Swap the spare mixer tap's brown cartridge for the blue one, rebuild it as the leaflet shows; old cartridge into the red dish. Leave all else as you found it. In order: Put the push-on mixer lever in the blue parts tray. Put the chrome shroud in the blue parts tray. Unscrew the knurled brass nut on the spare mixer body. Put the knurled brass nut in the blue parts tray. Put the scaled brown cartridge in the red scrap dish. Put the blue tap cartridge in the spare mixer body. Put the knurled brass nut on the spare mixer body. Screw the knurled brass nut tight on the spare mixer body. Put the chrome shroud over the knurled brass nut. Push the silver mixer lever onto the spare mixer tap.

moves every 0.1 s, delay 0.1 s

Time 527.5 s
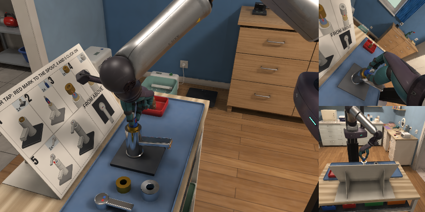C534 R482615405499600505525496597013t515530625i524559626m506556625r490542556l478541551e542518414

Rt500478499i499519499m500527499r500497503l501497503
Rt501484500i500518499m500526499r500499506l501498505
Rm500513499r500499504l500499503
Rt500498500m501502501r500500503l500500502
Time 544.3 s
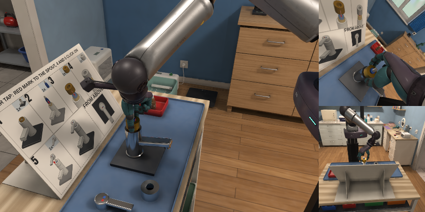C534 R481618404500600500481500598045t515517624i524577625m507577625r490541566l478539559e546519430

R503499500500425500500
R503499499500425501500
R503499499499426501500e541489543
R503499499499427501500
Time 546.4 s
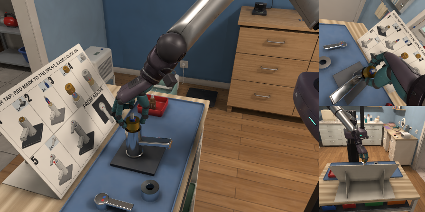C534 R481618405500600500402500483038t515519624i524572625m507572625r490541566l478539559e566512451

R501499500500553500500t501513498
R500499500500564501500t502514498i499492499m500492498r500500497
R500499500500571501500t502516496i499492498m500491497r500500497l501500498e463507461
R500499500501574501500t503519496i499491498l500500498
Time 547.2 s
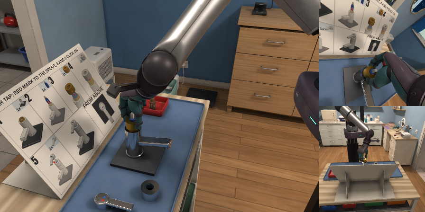C534 R481618405499600499462501593034t512521624i523570625m506569625r490540560l479539554e547518430

R501499499500576499500
R501499499500576499500
R501499499500576499500t507521495r499501498l500501499
R501499500500576499500
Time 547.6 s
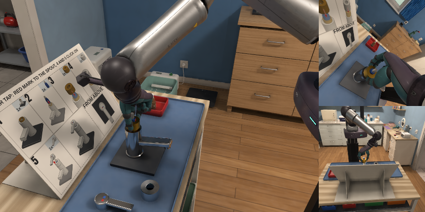C534 R481618405499600500541501591034t512522624i524571625m506571625r490541557l479540552e538530422

R501499500499576499500
R501499500499576499500
R500499501499576499500
R500499501499576500500
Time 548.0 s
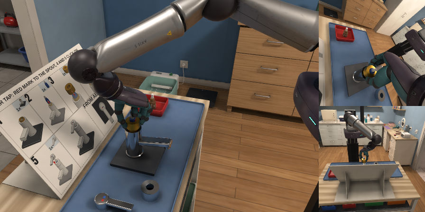C534 R481618404499600500595500533034t515522624i524572625m506571625r490542556l478541551e534541421

R500499501499576500500e510518538
R501499502498577500500
R501500502498577500500e529509565
R501500501498577500500e539514575
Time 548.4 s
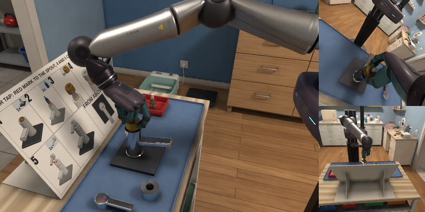C534 R481618404500600501589501454034t516522624i524572625m506571625r490542556l478541551e539545435

R501499501498577500500e548515578
R501499501498577500500e555510574
R501498501498577501500
R501498501498577501500
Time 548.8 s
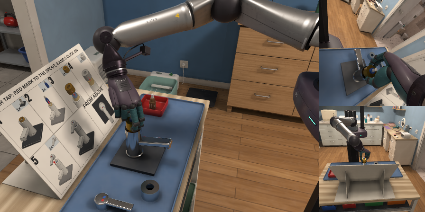C534 R481618405501600501527501404034t515522624i524572625m506570625r490542556l478541551e554547457

R501499500498577501500
R501499500498571501500
R502499500498561502500t502519495i499489498r500501500
R502498500498545502500
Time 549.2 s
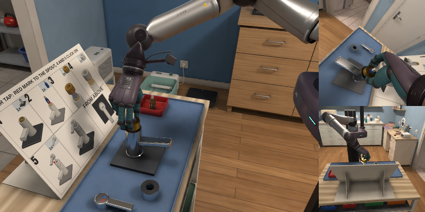C534 R481618405501600501450501413034t516522624i524572625m506570625r490542556l478541551e567532464

R502498500499527502500
hold
hold
hold
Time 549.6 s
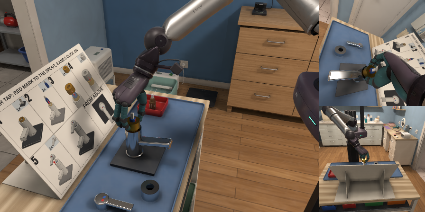C534 R481618405500600500426500432034t515522624i524571625m506570625r490543556l478541551e568523460

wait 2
Rt501510498i499495499m500495498
Rt500501500i500499500m500499500
Rt500498500i500502500m500502500
R501499500t500496500i500504500m500504500
Rt500496500i500505500m500504500
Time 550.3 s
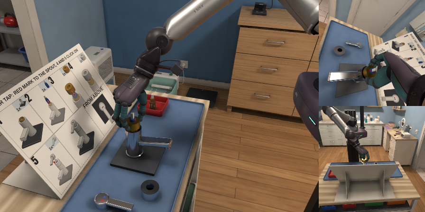C534 R481618405500600500426499433038t515520624i524573625m506572625r490543556l478541551e568522460

Ri500503500
Rm500502500r500499504l500499503
hold
Rm500501500r500497504l501497504
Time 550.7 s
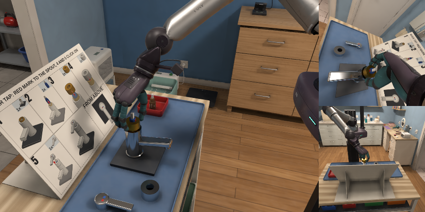C534 R481618405500600500426499433045t515517624i524577625m506576625r490542558l478541553e568523460

Rr500499505l501499505
R501499499500493500500r500499505
R501499499500479500500r500500504
R500500500500462500500i499500500l500500502
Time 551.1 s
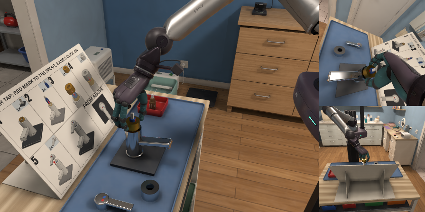C534 R481618404500600500428499430045t515517624i524577625m507576625r490540564l479539558e568525461

R501500501500445500500r500500501
R501500501500434500500r500500501
R501499500500428500500
R502499499499425500500
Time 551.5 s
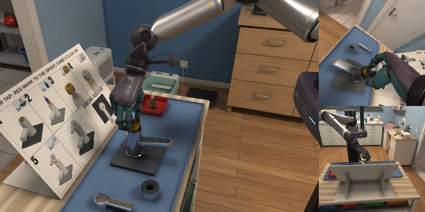C534 R480618405500600501476500403045t515517624i523577625m506576625r490540566l479539560e561545463

R502499499499424499500
R502500498500424499500
R502499498500424499500
R502499498501424500500
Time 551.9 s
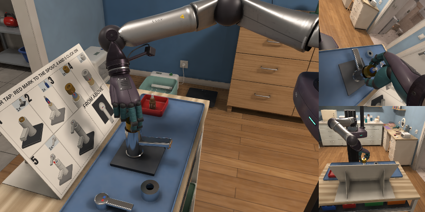C534 R481618405499600499554500416045t515517624i523577625m506576625r490540566l479539560e545553447

R502498499501424500500
R501498499501424500500e472487440
R500497499502424500500e481470445
R500497499502424500500e489460454
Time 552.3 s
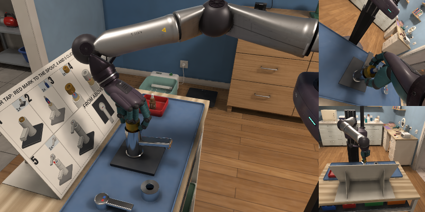C534 R481619405499600498598501482045t515517624i523577625m506576625r490540566l479539560e536550429

R501497499502424500500e497452463
R501497501502424500500
R501498502502424500500
R501498502501424500500
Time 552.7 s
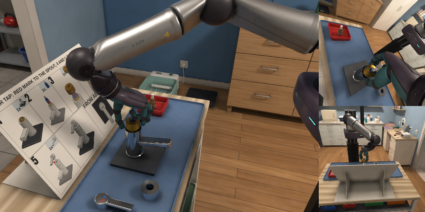C534 R480618404499600499581501559045t515517624i523577625m506576625r490540566l479539560e536535421

R502499501501424500500
R502498501501424500500
R502498500501424500500
R502498500501424500500
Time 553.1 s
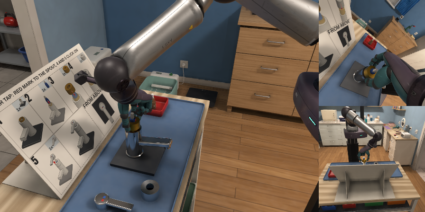C534 R480618405500600499512501599045t515517624i523577625m506576625r490540566l479539560e543523426

R502499499500424501500
R502499499500424501500
R503499499500425501500
R503499499500426501500e540488545
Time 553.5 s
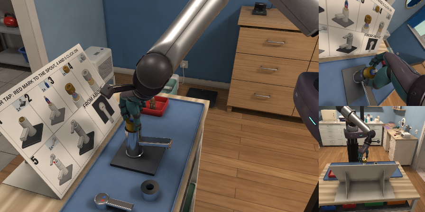C534 R480618405500600500436500576045t515517624i523577625m506576625r490540566l479539560e554513437

R503499500500428500500
R502499500499433501500
R501498501499442501500e525501528
R500498501499454502500
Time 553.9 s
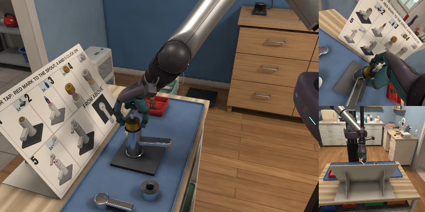C534 R481618404502600500401502510045t515517624i523577625m506576625r490540566l479539560e564512448

R499497501499471502500
hold
hold
hold
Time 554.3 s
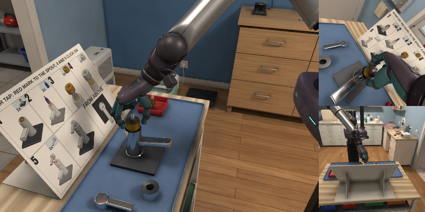C534 R481618404500600500402500478045t515517624i523577625m506576625r490540566l479539560e567513451

hold
hold
R500499501t500505500i500495500m500495500
hold
Rt500505500i500495500m500495500
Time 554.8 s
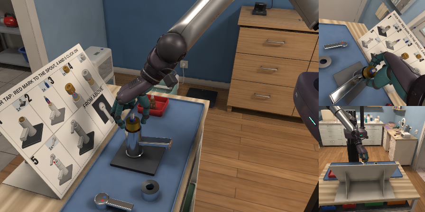C534 R481618405500600500403500477041t515518624i523574625m506574625r490540566l479539560e567513452

Rt500499500i500495500m500495500
Ri501500500m500495500
R501500500500502500500t500502500i500499500m500499500
R502500500500512500500t500511498i500496499m500497498r500500499l500500499e497499496
R502500500500523500500t501519496i499492498m500494497r500500497l501500497
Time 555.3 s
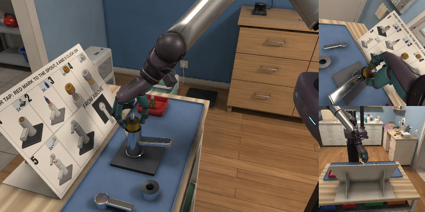C534 R480618405500600500402500479037t515519625i524572626m507570626r490540566l479539560e567513451

R501500499500538500500t501516496e487499486
R500499499500552500500t502515497i499491498m499492498r500500497
R500499499500564501500t503515497r500500497l501500497
R500499500500571501500t503518496i499490498m499491497e463507461
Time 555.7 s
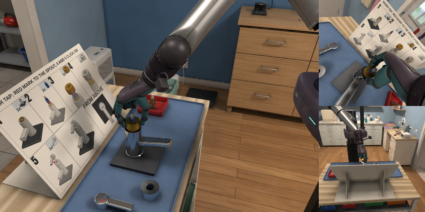C534 R481618405501600499402501519034t514522624i524571625m506570625r490540563l479539557e562512446

R500499500501575501500t504521495m500490497r500500497
R500499500501576500500t504523495i498490498r500501497l500500498
R500499499501576499500t505523495l500500498
R500499499500576499500r500501497e462532462
